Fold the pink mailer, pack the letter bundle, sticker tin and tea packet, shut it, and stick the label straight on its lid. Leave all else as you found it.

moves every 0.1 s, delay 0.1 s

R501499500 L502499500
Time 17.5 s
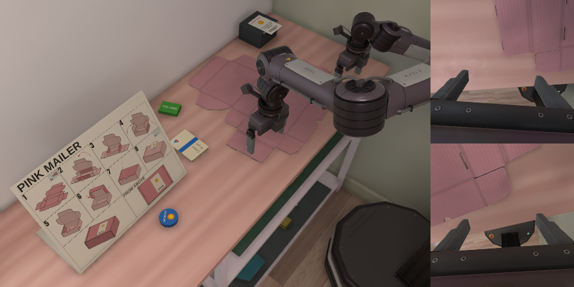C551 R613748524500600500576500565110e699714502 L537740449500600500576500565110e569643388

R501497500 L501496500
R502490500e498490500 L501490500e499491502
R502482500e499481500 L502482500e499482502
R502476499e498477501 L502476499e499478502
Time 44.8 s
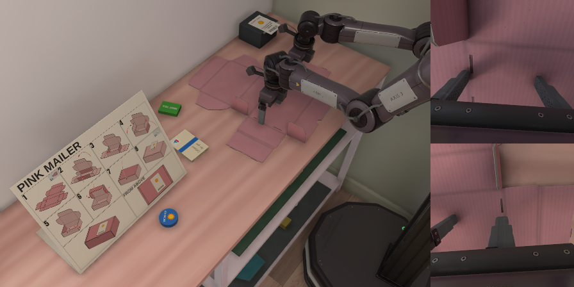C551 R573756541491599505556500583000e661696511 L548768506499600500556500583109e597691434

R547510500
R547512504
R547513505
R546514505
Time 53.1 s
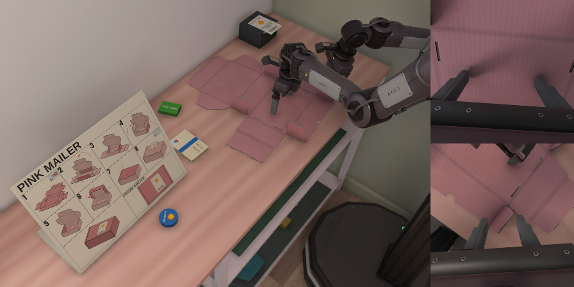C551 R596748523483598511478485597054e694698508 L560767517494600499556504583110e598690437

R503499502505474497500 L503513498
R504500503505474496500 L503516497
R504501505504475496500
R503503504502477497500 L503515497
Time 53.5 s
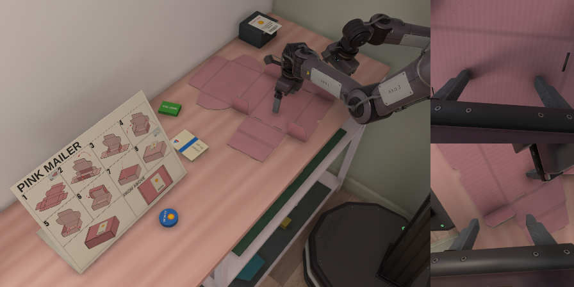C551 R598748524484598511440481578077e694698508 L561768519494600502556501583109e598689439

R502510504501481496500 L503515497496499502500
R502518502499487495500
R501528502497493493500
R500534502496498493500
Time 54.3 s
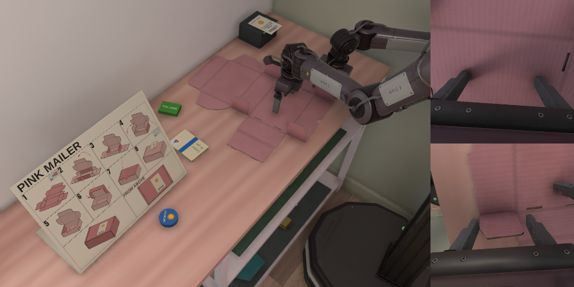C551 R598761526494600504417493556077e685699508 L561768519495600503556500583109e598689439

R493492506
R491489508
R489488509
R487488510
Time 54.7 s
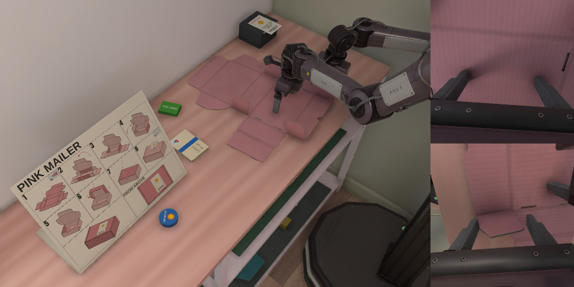C551 R596758527495600504417494556078e682699506 L561768519495600503556500583109e598689439

R484487512
R481487514
R477489518
R475492520
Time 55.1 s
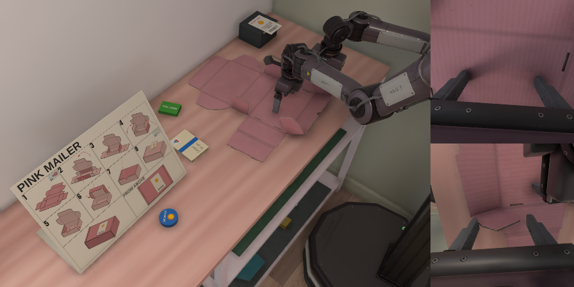C551 R591752530496600503417494556078e675699504 L561768519495600503556500583109e598689439

R474497520
R475501520
R479505517
R485506513
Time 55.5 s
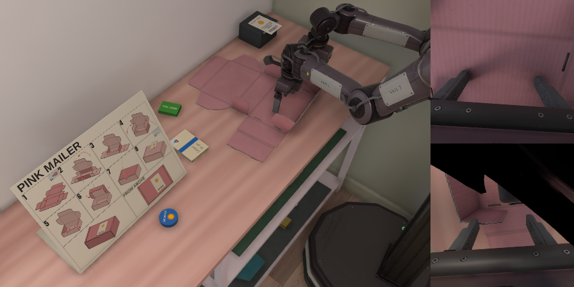C551 R580750537495600504417494556077e665697509 L561768519495600503556500583109e598690439

R492505507
hold
R500502502
hold
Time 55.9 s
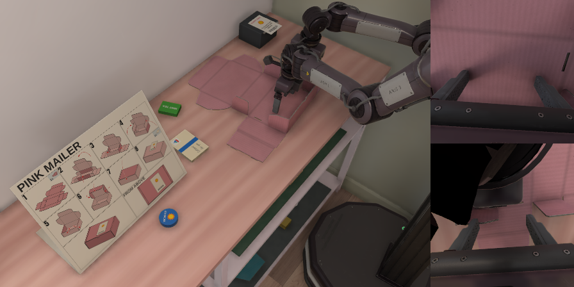C551 R576751540495600504417494556077e662696513 L561768519495600503556500583109e598689439

R500502502 L503512497
R498503502 L500494493497499503500
R497504502 L497472488499499503500
L494454482502500504500
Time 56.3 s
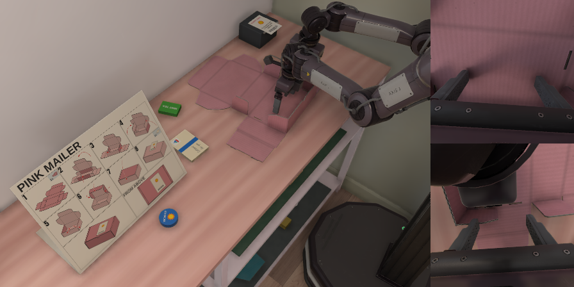C551 R575752541495600503417494556078e661696513 L561766518494600502556502583110e599691437

L497452475504500505500
L513466474505500507500
L531481479505500508500
L540494489502500507500
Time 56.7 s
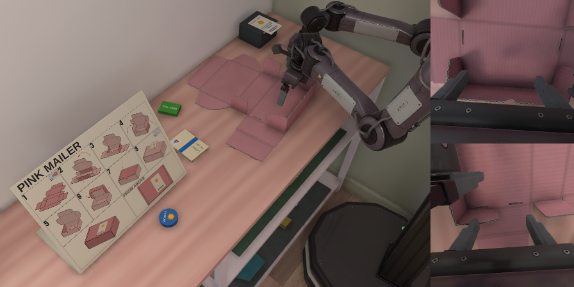C551 R575752541495600504417494556077e661695513 L564749509486599509556500583110e605696422

L538504498499499506500
L523515501497499501500
L507521501497500496500
L502516499
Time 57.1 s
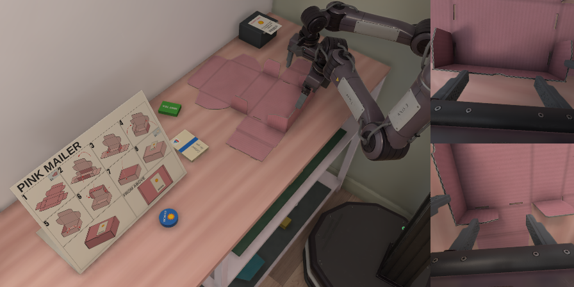C551 R575752541494600504417493556077e661695514 L576751507481598508555504583109e603697414

L503515498497500499500
hold
hold
R489494509500500501500
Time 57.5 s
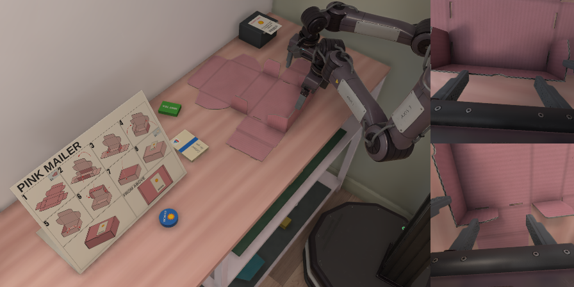C551 R575752541494600504417493556077e661695514 L576751507484598510555500583109e606698415

R476485518501500502500
R463487528501500503500 L503514498495500500500
R459497532501499503500
R465509528
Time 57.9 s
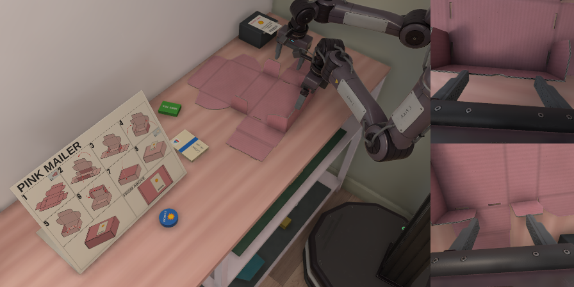C551 R563748549492600505418490556077e652691519 L576751507484598510555500583109e606698415

R476521519500500500500
R489533509499500498500
R498538503498500498500
R505526499499500499500
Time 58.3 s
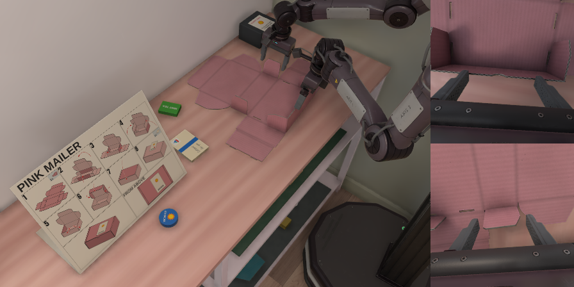C551 R553759556494600504417492555077e639680529 L576751508484598510555500583109e606698415

R507508497
R508499496
R508495496
R510493496499500499500
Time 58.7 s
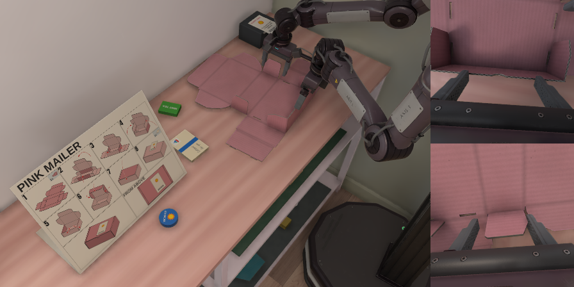C551 R555762555493600504417492556078e640680529 L576751508484598510555500583109e606698415

R511491495499500498500
R513490494498500497500
R514490493
R516489491498500497500
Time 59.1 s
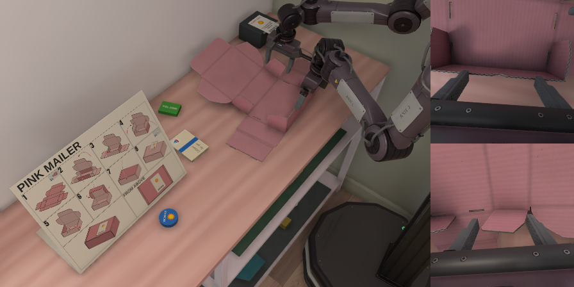C551 R558757553494600503417493556078e644684527 L576751508484598510555500583109e606698415

R518488489498500496500
R522489487497499496500
R526491485497499496500
R528497484498500496500
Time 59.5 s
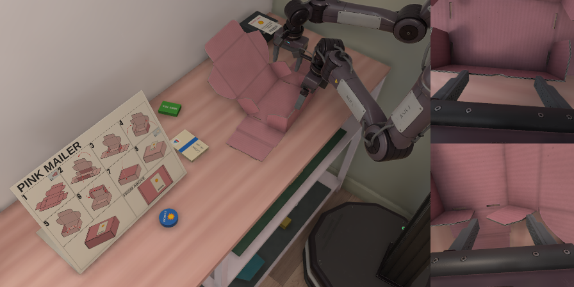C551 R565751548498600501417497556078e648688522 L576751508484598510555500583109e606698415

R526501485498500497500
R517502491
R508502498499500498500
hold
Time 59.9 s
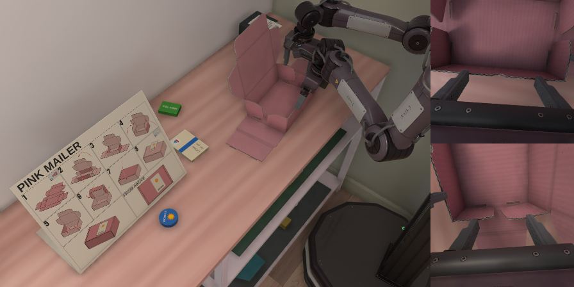C551 R573750543500600500417500556077e654693514 L576751507484598510555500583109e606698415

hold
hold
R505505498501500501500
R508507494502500503500
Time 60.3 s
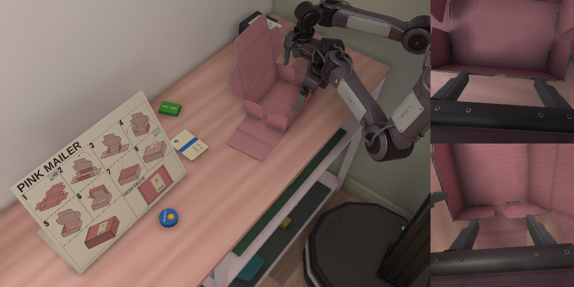C551 R573750543500600500417500556077e654693514 L576751508484598510555500583109e606698415

R511508492499502500500
R510507493497503497500
R506508496498502497500
R503510499 L501511497496500501500
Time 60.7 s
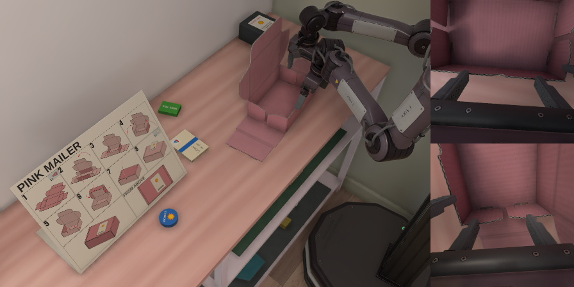C551 R576752540499600500419499558077e658695512 L576751507484598510555500583109e606698415

R503511500 L495497491499500502500
L489484486501500502500
R503510500499500498500 L490482490502500502500
L496492496
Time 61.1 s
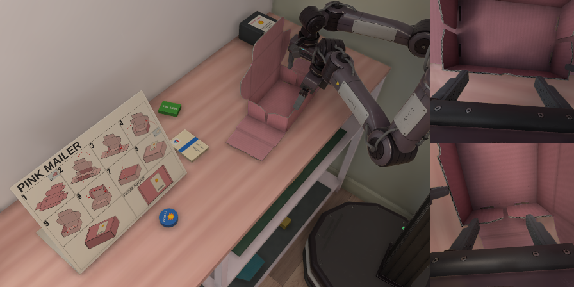C551 R577752540499600500419499558077e658695512 L574747504482598513555499583110e607698411

hold
hold
hold
hold
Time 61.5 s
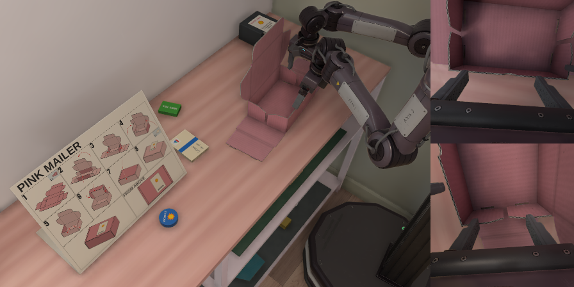C551 R577752540500600500419500558077e658695512 L573746503481597512555500583110e607698410

hold
L500501501
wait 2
L500500501
hold
L490500491500500500460
L473500474499500500460
